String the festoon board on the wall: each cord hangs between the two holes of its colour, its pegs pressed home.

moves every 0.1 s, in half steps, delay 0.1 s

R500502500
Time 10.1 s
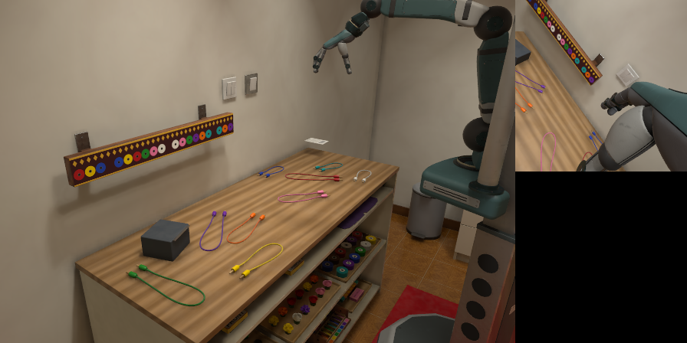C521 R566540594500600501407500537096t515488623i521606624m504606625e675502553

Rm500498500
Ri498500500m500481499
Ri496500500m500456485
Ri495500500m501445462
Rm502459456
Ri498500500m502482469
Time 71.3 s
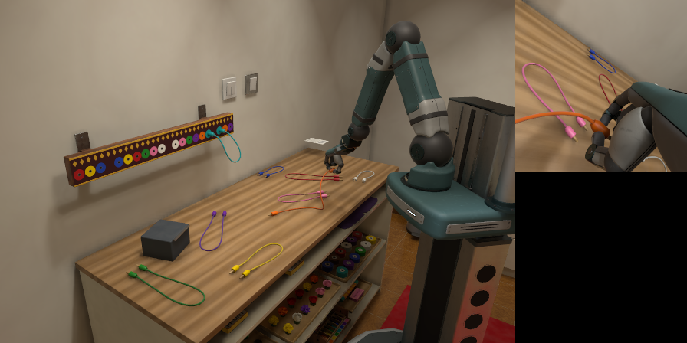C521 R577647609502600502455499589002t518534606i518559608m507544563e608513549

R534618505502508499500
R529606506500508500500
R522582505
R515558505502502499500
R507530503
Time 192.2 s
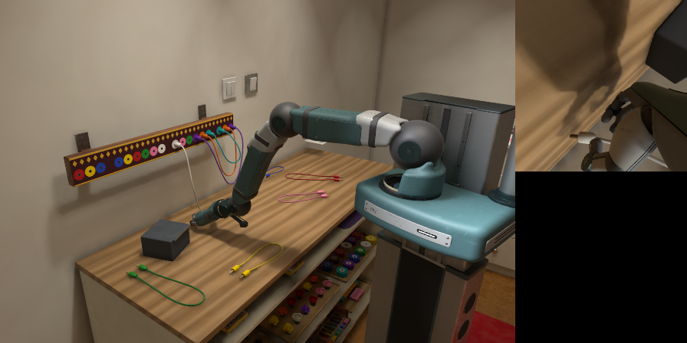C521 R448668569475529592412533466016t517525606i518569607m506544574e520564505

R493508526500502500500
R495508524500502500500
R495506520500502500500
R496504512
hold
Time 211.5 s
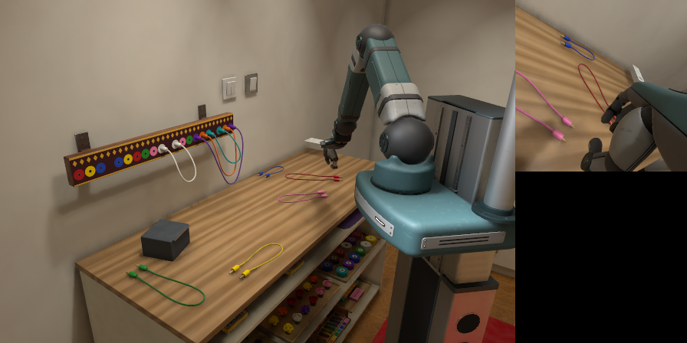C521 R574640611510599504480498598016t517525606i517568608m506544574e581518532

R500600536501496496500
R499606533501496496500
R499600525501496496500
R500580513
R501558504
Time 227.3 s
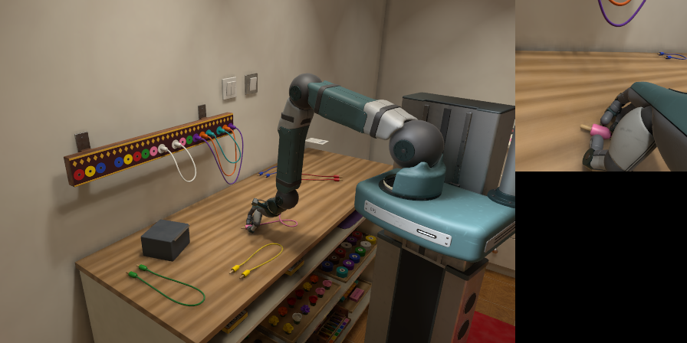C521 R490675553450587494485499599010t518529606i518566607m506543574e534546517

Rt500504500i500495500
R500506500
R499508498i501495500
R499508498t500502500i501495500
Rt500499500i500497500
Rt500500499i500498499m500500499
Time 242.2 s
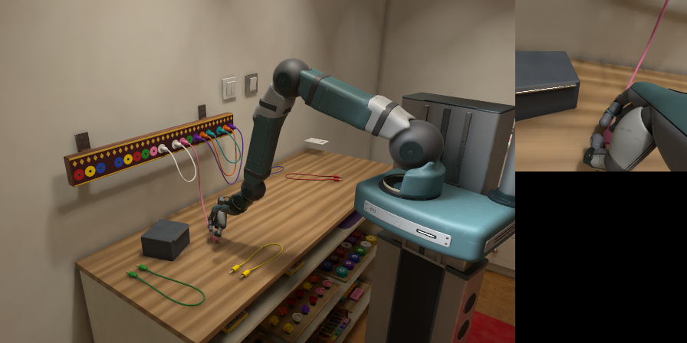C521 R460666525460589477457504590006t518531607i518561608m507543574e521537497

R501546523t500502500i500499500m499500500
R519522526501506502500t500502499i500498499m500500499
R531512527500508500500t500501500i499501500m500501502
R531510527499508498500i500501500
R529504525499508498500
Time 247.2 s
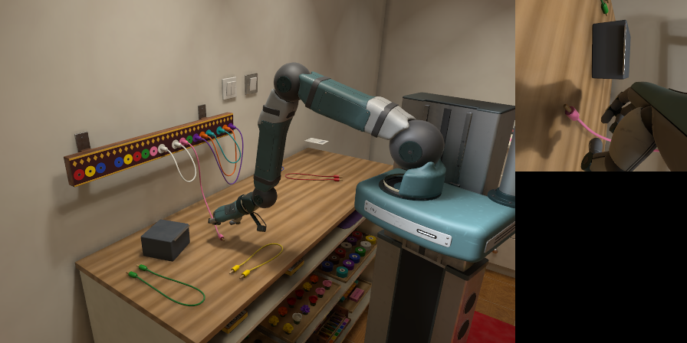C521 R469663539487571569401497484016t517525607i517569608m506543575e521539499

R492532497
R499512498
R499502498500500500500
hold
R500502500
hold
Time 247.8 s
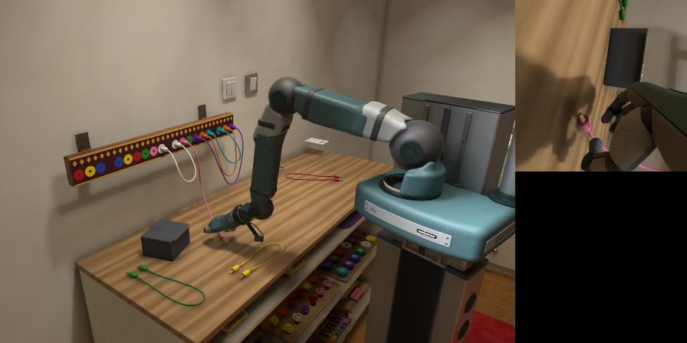C521 R466669539484567572402499479016t517525607i517569608m506543575e519546499

R503508497
R506518492
R505526490
R503528495
R502522499500500500500
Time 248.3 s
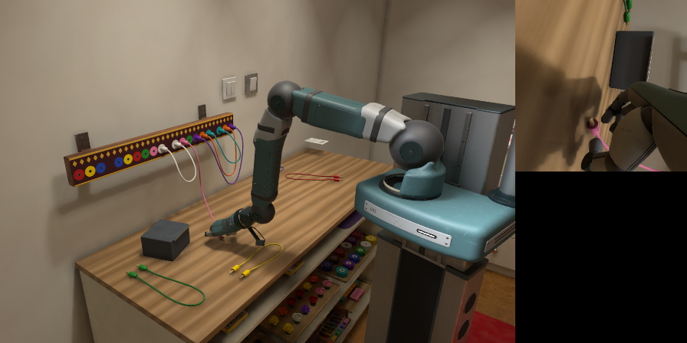C521 R467673537484567572402499479016t517525607i517569608m506543575e518548499

R500512500
hold
hold
R500500500t501505500i501495500
R498498501
Rt500504500i500495500
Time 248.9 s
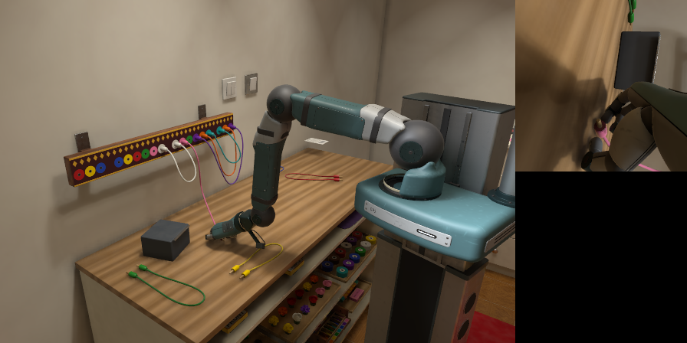C521 R467675537484567572402499479012t518527607i518566608m506543575e518551499

Rt500502500i501495500
Ri501495500
Rt500502500i501494500
Rt500503500i500494500
Rt500500499i500499499m500500499
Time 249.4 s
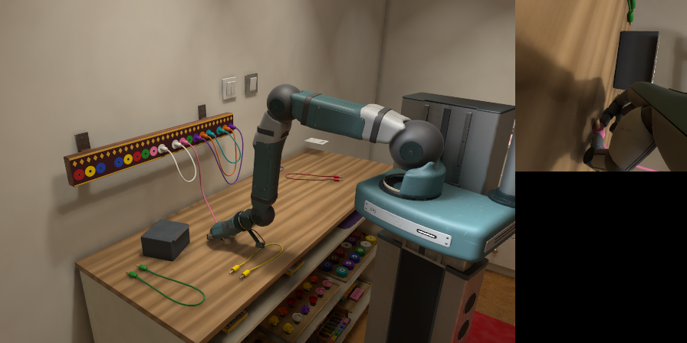C521 R467674538484567572402499479005t518531607i519559609m506543575e518551499

R500504500489506499500t500501499i500498498m500500497
R500504500476514497500t500501498
R501502502465522496500t500504499i500497499m500500497
R500502503458528494500t500503499m500500497
R498502501456534498500m500500497
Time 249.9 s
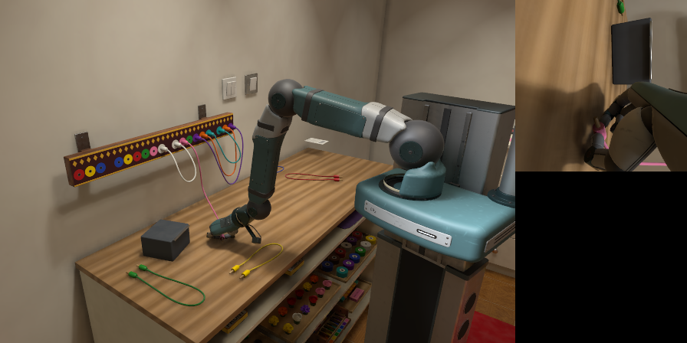C521 R468675537493580559400498491004t518532606i518559608m506543571e519547500

R498504501456538501500i501496498m500500497
R500504500459540504500
R501504502461544507500
R501504502464544510500
R500502503465546511500
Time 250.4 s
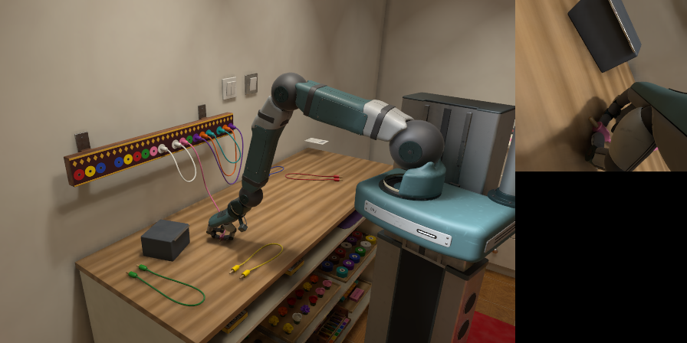C521 R468676536505598521405498532003t517533606i518559608m506543568e521543501

R501504502468546514500
R503504500470548518500
R503504500473548521500
R500504500474546522500
R502506499475546526500
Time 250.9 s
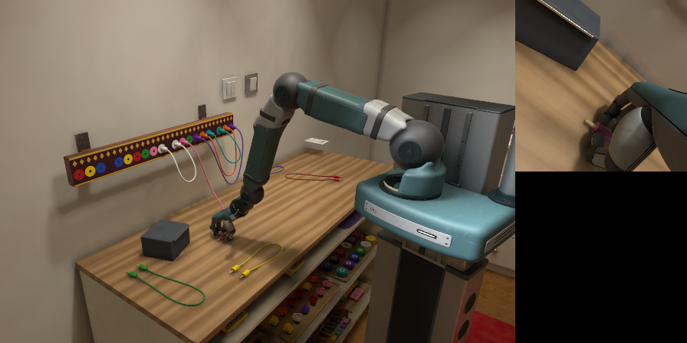C521 R468676535493600495425498567003t518533606i518559608m506543568e522543503

R503506500477546528500t501500500m500501500
R503506500479544531500
R502506499480542535500
R502506499483540538500t499501499
R502506499484536540500
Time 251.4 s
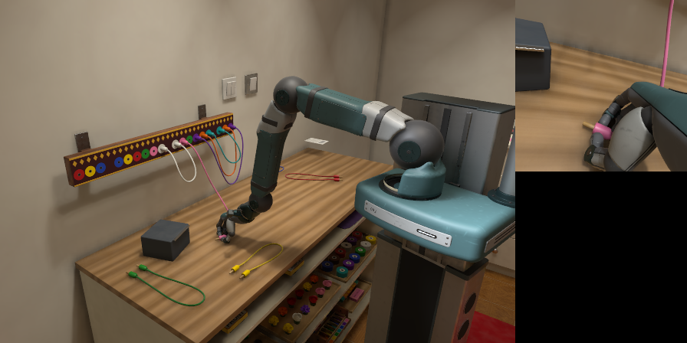C521 R467676535460590484459498591004t518532606i519559608m506544568e522546504

R502506499487528534500
R500506500492520528500
R500506500496510517500
hold
hold
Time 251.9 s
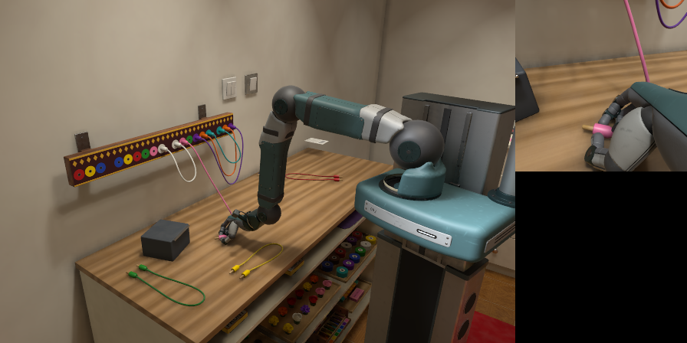C521 R467676535437576486477499597004t518532606i519559608m506544567e521552505

hold
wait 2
R500476497
R500446497t501504498i501494497
R498412501502498496500t501508496i502491495m500500499
R498390501502496493500t500505498i501493497m500500497
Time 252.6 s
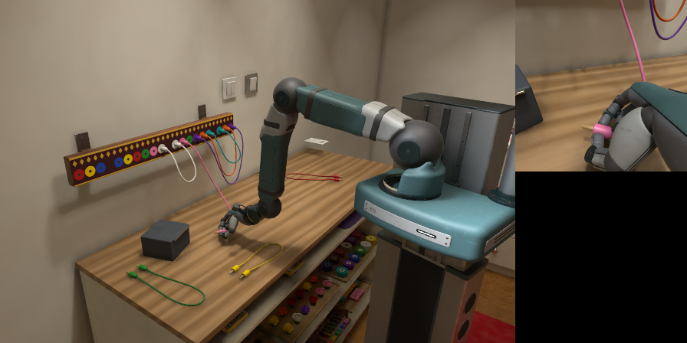C521 R467665535438577486477499597003t518533606i519558608m506544567e523542504

R497374500502494490500
R499370498504492489500t500506497i500493497m500500497
R499368498505490488500t500507497i501492496m500501498
R499366498502492487500t501508496i502491495
R497366497495500494500t501509495i502490494
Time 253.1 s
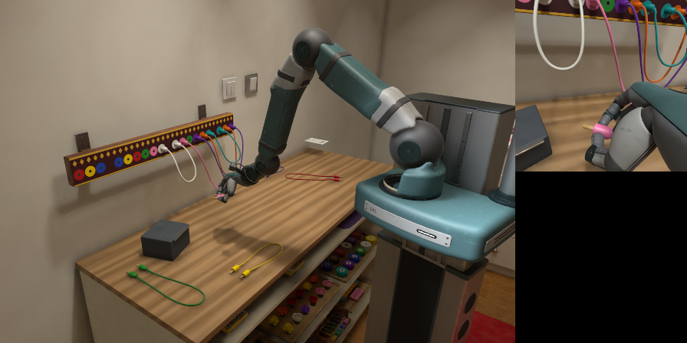C521 R467634535446583485471498596004t518533606i518558608m506545563e533516496

R498372494487510500500t501510495i502489494
R495390491474522509500
R488410486461534513500
R471428485454540513500
R454438486452540512500t501509495i502490495
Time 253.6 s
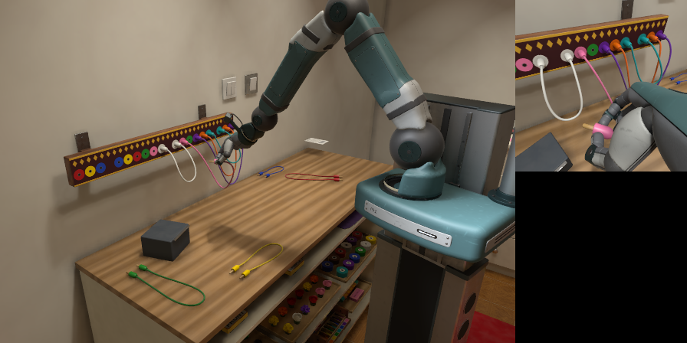C521 R465603533438575478489520597003t518533606i518558608m506545563e550496483

R433446489452542509500t501510495i502489495
R417452492453542506500
R407468498454544505500i502489494
R402484502456546504500
R410508506459550504500
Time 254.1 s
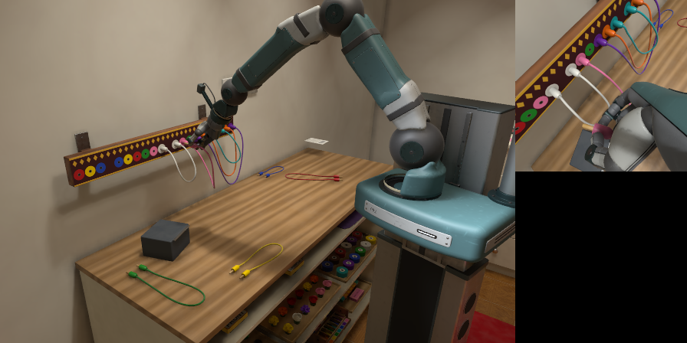C521 R444590531423560477522559578003t518533606i518558608m506545563e546497480

R421528512463550503500
R423542524470544502500
R425544535480534501500
R438536535488520502500
R458520528496510501500
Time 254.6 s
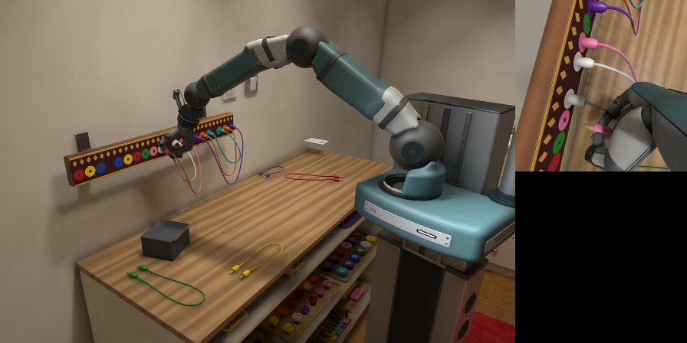C521 R421599538416554492546577544003t518533606i518558608m506545563e526518488

R480508517
Rt501509495i502490495
Rt501508496i502491496m500500499
Rt500505498i501494498
hold
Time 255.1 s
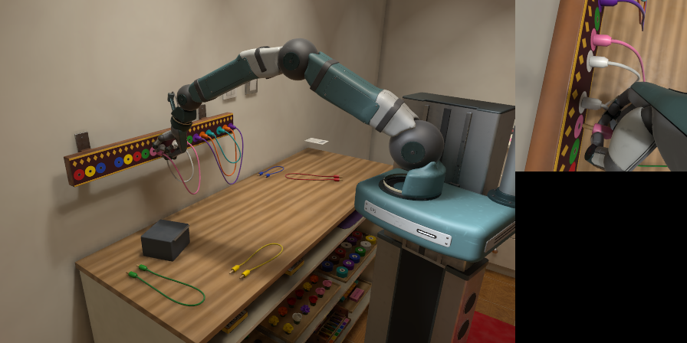C521 R419600540416554493546577543004t518533607i519558608m506545563e524522489

Ri501493497
Rt500506497i501492496
R500502500502490493500t501509495i502489494m500500501
R498502501503480485500t501511494i503488493
R495502504501482486500
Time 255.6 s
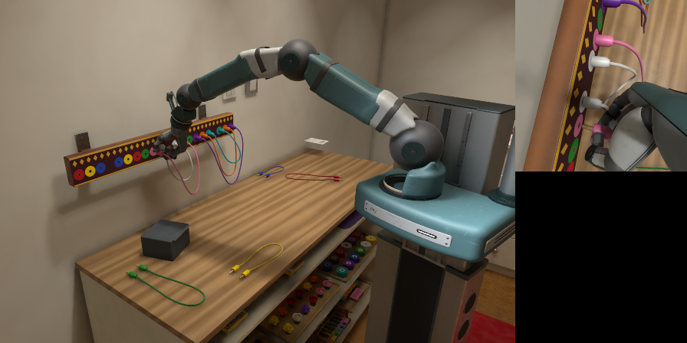C521 R419600540418557490547575546004t518533607i518558609m506545563e524522489

R494502505
R495500504t501514493i499486492
R494500505t502516491i499484490
Rt503518489i500482488
Rt504521487i503480487
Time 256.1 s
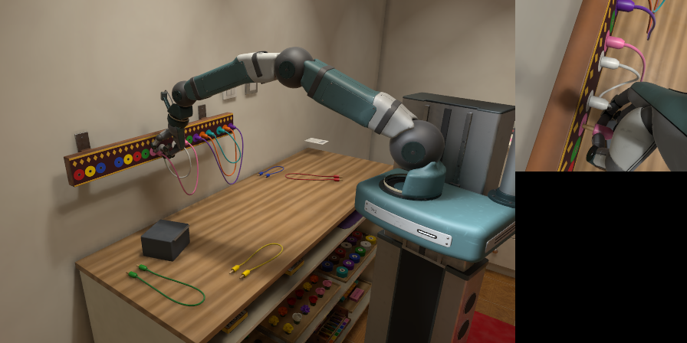C521 R417600541422560486547573549003t516533607i519557608m506545563e522527491

R498504504500500500500t504522486i505479486
Rt504523485i505478485
hold
Ri505478484
hold
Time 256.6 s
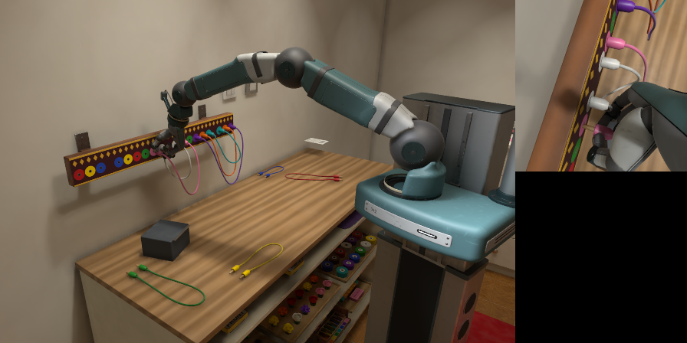C521 R417600541422560486547573549003t516533607i518557608m506545563e522527491

R500502500t504521487i504480487m500500499
R505502496t504518489i504482489
R505504496500498497500t503517490i503484490
R502504499500494494500t503515491i503485491
R500504503t503513493i503487493
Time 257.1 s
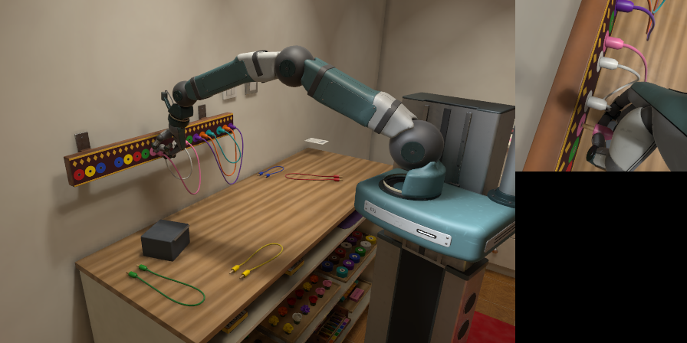C521 R418600540422561485548573550003t516533607i519557608m506545562e522526490

R497504503500498497500t502508496i502491496
R494502502t501506497i501493497
R493502504
hold
Ri502492496
